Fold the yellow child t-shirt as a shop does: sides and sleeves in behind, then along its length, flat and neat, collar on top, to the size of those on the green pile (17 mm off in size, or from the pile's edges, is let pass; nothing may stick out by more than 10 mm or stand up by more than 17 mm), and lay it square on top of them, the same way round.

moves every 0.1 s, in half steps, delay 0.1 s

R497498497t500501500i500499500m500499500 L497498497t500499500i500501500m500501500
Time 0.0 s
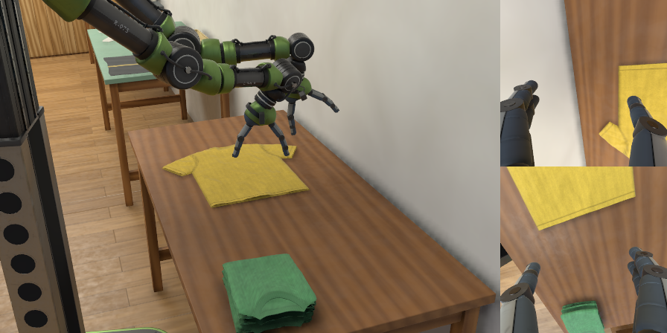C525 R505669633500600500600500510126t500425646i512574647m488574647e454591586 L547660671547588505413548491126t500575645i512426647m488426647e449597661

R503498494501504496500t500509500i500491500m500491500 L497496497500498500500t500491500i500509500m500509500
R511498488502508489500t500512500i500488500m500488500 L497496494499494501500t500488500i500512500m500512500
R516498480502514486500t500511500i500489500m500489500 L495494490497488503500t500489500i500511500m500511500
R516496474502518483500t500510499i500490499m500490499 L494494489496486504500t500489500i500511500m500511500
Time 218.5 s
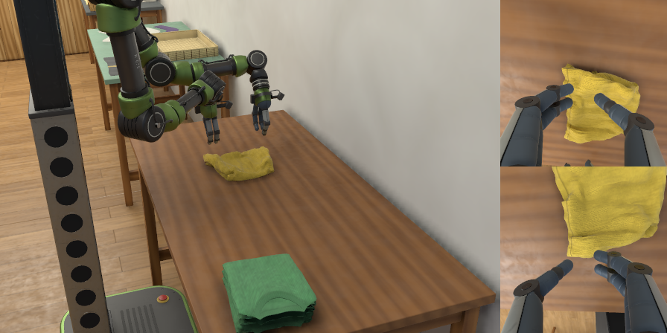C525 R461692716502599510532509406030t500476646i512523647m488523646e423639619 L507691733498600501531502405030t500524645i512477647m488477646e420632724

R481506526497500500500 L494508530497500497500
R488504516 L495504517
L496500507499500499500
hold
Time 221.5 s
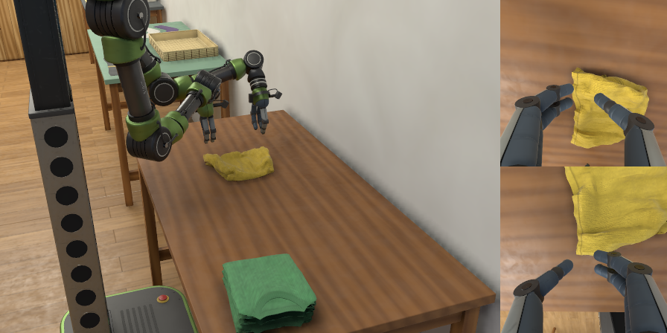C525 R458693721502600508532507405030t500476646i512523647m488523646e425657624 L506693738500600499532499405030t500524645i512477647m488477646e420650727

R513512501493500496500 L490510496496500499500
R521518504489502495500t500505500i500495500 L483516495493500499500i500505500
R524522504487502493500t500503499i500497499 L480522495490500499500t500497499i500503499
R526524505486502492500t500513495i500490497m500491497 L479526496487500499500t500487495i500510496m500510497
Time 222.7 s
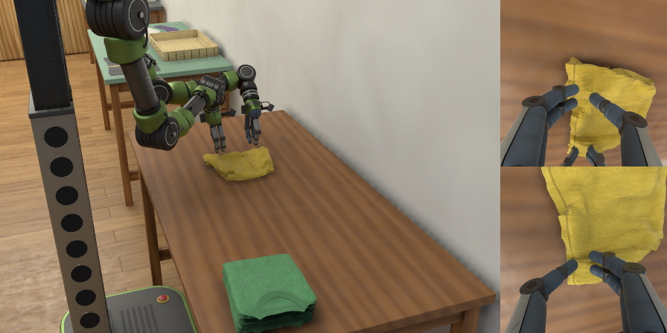C525 R468706723514598485529481406017t500483646i512516647m488516647e430654636 L500705737503598481531481407016t500517646i512485646m488484647e414652728

R498534496496500499500 L500532497
R500530497 L499530499
R499526499 L499526499
R499522499 L499522499500500500500
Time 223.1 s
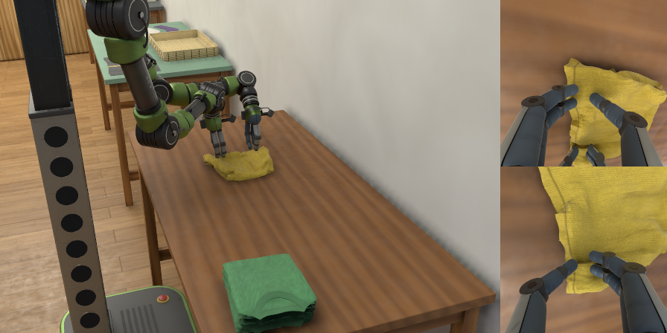C525 R468711723515597483529479407017t500482646i512516646m488516647e430653637 L500711737503598480531480407017t500518646i512484646m488484647e414652728

R499518499 L499518499
R499514499 L499514499
R499510499 L499510499
R499506499
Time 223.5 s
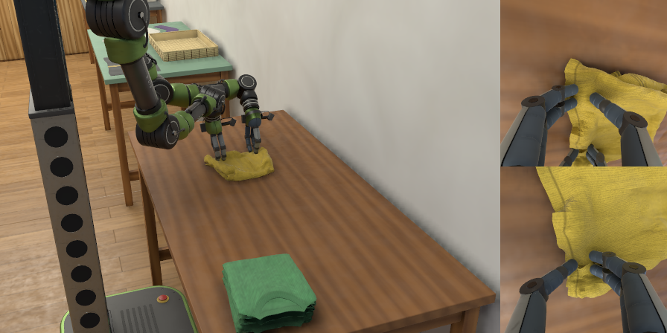C525 R468714723515597482529479407016t500483645i512516646m488516646e430653637 L500714737503598480531480407017t500518646i512484646m488484647e415652728

hold
Lt500500499
hold
Rt500498501
hold
Rt500500501i500498500m500498500 Lt500499500i500501500m500502500
R501504493504500501500t500504500i500495500m500495500 L500502494504500501500t500496500i500504500m500505500
R502506489510500504500 L501502490509500503500
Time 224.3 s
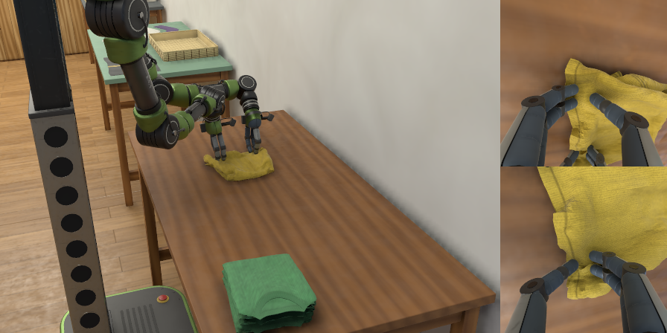C525 R468714723515597483529479407015t500484645i512516647m488516646e430653637 L500714737503598480531480407015t500517645i512485646m488485646e415652728

R504506484513500504500t500504500i500495500m500495500 L502502486513500504500i500504500m500504500
R502506483513500504500t500504501i500495500m500495500 L504502484513502504500t500496500i500504500m500504500
R502506486511498502500i500495500m500495500 L502502486511502502500i500504500m500504500
R501506487509498503500t500505500i500495500m500496500 L501502490509500503500t500497500i500504500m500504500
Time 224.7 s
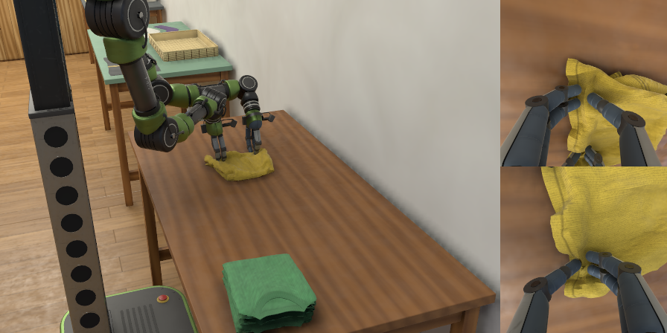C525 R468714722513599489529486405006t500488646i512510647m488511646e429655633 L500715736501599486531486406006t500512645i512489646m488490646e415652727

R501508490506500503500i500494499m500495500 L501502493506500503500t500497501i500504500m500505500
Rt500501499i500494499 Lt500497501i500504500m500505500
Ri500494499m500499500 Lt500497501i500504500m500506500
Rt500501499i500494499m500501500 Lt500496500i500505500m500506499
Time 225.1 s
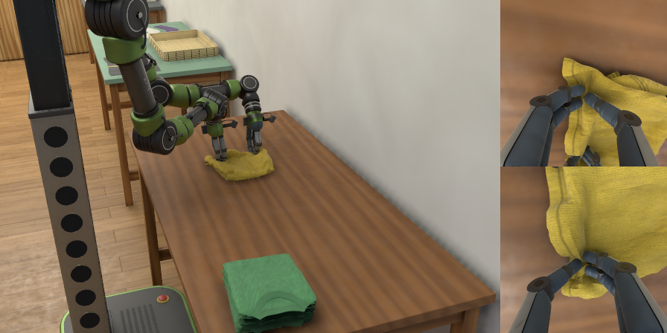C525 R468714721512599493530489405001t500489646i512507647m488508646e429655631 L500715735500599489531490406000t500509645i512493646m488492647e415652726

Ri500494499 Lt500495500i500505500m500507499
Rt500505498i500497498m500498500 Lt500499500i500506500
Rt500510496i500493497m500495499 Lt500495498i500504498m500505498
Rt500514494i500490495m500491497 L499506499t500489495i500508496m500509496
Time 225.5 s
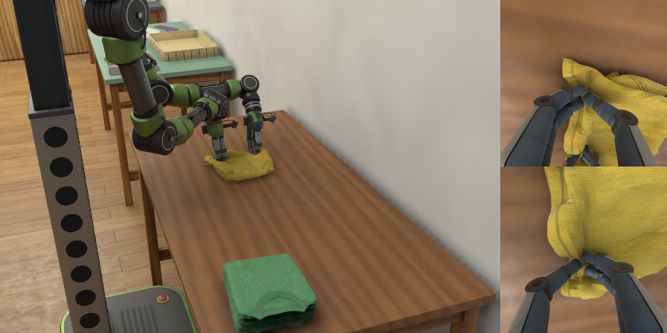C525 R468714721512599493530490405001t500488646i512505647m488508646e429655631 L501714735500599489531490406000t500508646i512495648m488495648e415652726

Rt500513494 Lt500484493i500511494m500513494
Li500512494
hold
R498506496 Lt500486493i500511495
R498502496 L497500497
R500496494501500501500 L498494496503500500500
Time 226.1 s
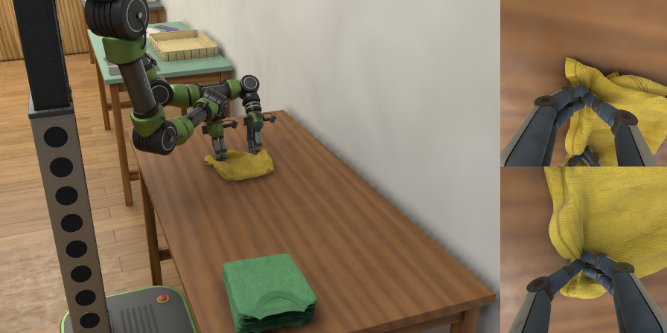C525 R468714721512599493530490405000t500492644i512505647m488506645e429655631 L501715735500599489531490406000t500507646i512496647m488496647e415652726

R500490492 L500488494
R501484490504502501500 L500482492504498501500
R500478489i500490495 L500476492
R501474490504502501500 L501472490504498501500
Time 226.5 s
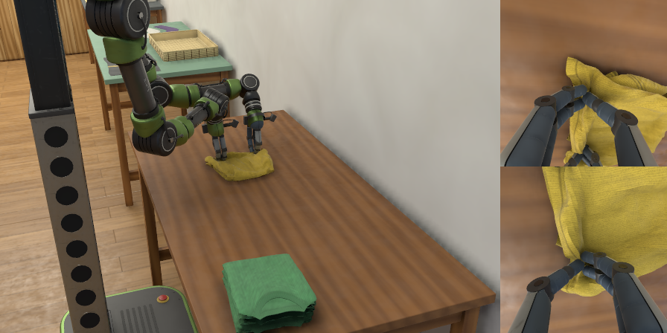C525 R469713720511599494529491405000t500492644i512505647m488505645e429655630 L501713734499600491532491406000t500507645i512496647m488496647e415652726

R500472492504502501500 L501470490504498501500
R501470493504502501500 L501470490504498501500
R501470490504502501500 L500470492504498501500
R501472490 L500472492504498501500
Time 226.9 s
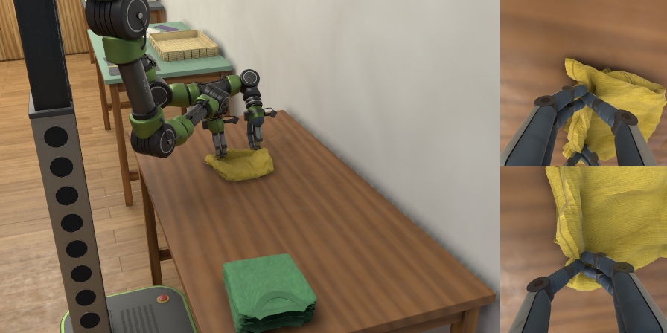C525 R469709719510599496528493404000t500492644i512505647m488505645e428656628 L501708733499600493533494406000t500507645i512496647m488496647e414652725

R501474490504502501500 L500472492
R501476493 L501476490504498501500
R501478493 L501478493
R500482494503500500500 L501482493
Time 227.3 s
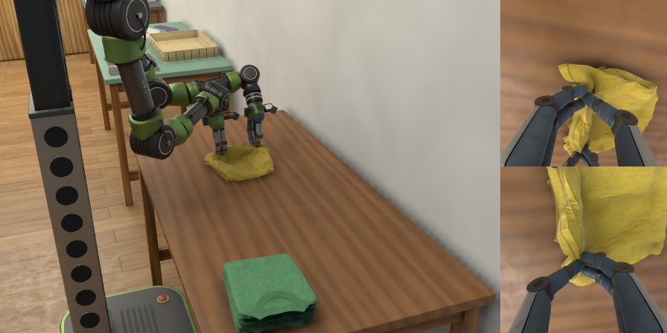C525 R469704718510600498528495404000t500492644i512505647m488505645e428656627 L501704732498600495534496406000t500507645i512496647m488496647e414652724

R498486496
L500492497
R499496499
hold
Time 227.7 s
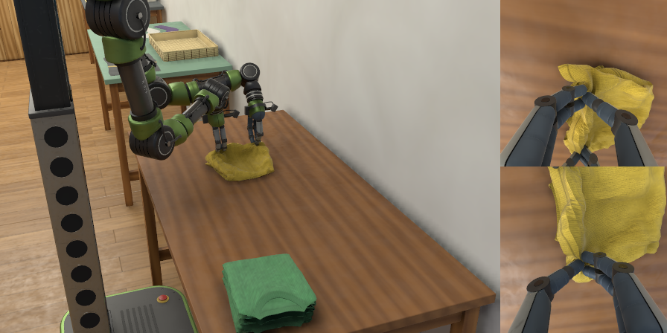C525 R469702718510600499528496404000t500492644i512505647m488505645e427656626 L502702731498600496534497406000t500507645i512496647m488496647e414652724

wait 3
R501494493500502500500 L500492494500498500500
R502486489 L501484487
R504478484501504501500 L502478483501496501500
R505474480503504500500 L504474479501496501500
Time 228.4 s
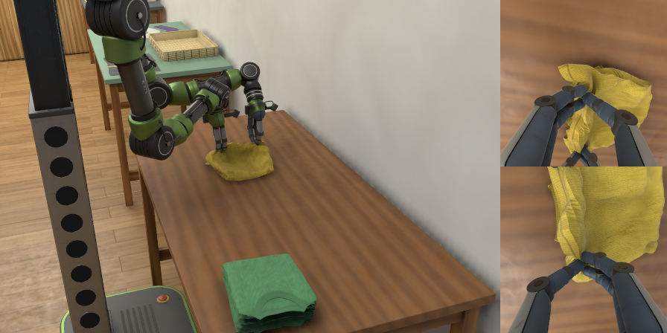C525 R470701717509600499527496404000t500492644i512505647m488505645e427656625 L502701730498600496535497406000t500507645i512496647m488496647e415652723

R505472477503506500500 L506470476503496500500
R508468474 L506466473503494500500
R508464471500506500500 L508462469
R508462469500506500500 L507458466501494501500
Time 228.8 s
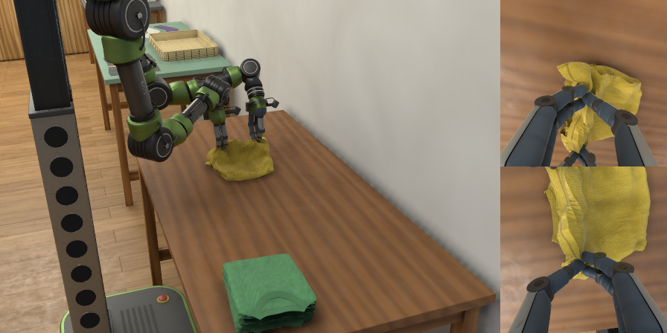C525 R471697713509600500524498403000t500492644i512505647m488505645e426657623 L503696727498600497538498407000t500507645i512496647m488496647e415652722

R510458466500508500500 L510456463500492500500
R510458463501508501500 L511454459500490500500
R511456459501510501500 L513452454500490500500
R511456456501510501500 L514450450501490501500
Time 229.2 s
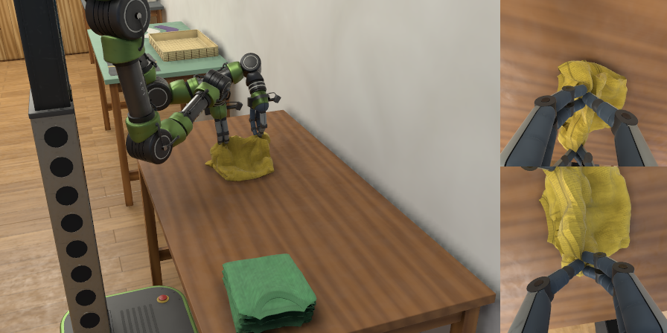C525 R473691709509600500521498402000t500492644i512505647m488505645e426657621 L505690722497600497541498409000t500507645i512496647m488496647e416652721

R514456453501510499500 L515450449501490501500
R513456452501510499500 L515452446501490501500
R514460450501510499500 L515456446501492501500
R514464450501508501500 L515460446503492500500
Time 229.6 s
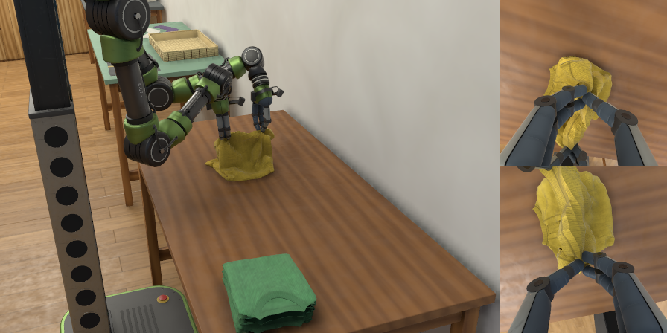C525 R475684702509600501515499401000t500492644i512505647m488505645e425658618 L507683714497600498546500411000t500507645i512496647m488496647e419651719

R514470450501508501500 L514466447503492500500
R513474452503508500500 L514472447503492500500
R513478454503508500500 L513476452501492501500
R511480456503506500500 L511480453501494501500
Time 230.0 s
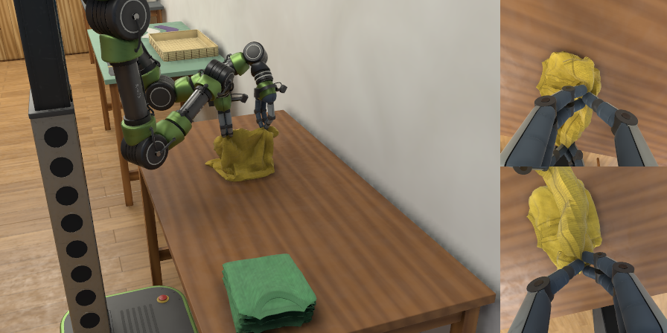C525 R477679694509600502511501401000t500492644i512505647m488505645e423658615 L510677705497600499550501413000t500507645i512496647m488496647e422650716

R511484459503504500500 L510482457501494501500
R512486461503504500500 L510486460501496501500
R509488467501504499500 L507488466501496501500
R508488471500504500500 L508490471501496501500
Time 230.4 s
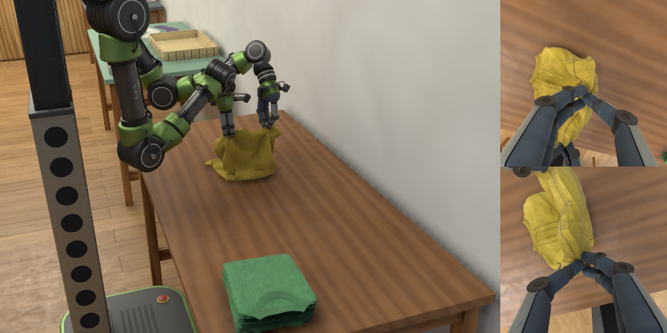C525 R480676686509600504507503400000t500492644i512505647m488505645e421658612 L512674697495600500553503415000t500507645i512496647m488496647e425649713

L505492480
R501496490500502500500 L501496490
hold
hold
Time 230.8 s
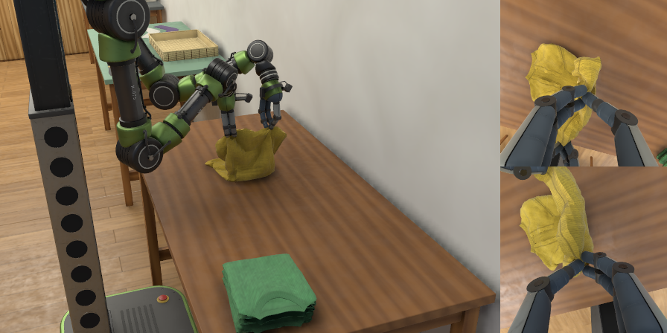C525 R481675683509600504506503400000t500492644i512505647m488505645e420658611 L513673694495600501554504416000t500507645i512496647m488496647e426648712

hold
hold
hold
hold
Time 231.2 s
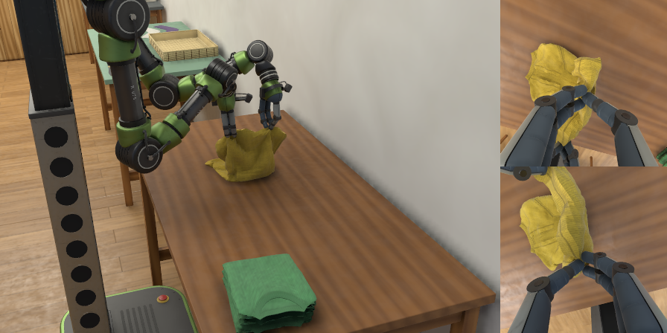C525 R481675683509600504505503400000t500492644i512505647m488505645e420658611 L513673694495600501554503416000t500507645i512496647m488496647e426648712

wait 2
R501502490503500500500 L500502492
R504506481 L502506483503498500500
R506510473504502501500 L506512473
R509512467506502500500 L510514466
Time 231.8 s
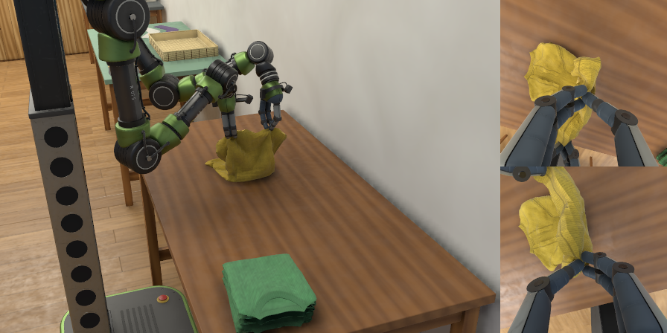C525 R481675682509600505505504400000t500492644i512505647m488505645e419658610 L514674693495600501555504416000t500507645i512496647m488496647e426648712

R510516463 L512516461500498500500
R510518460506502500500 L511518459500496500500
R510520457506504500500 L511522456
R511522456506504500500 L513524454501496501500
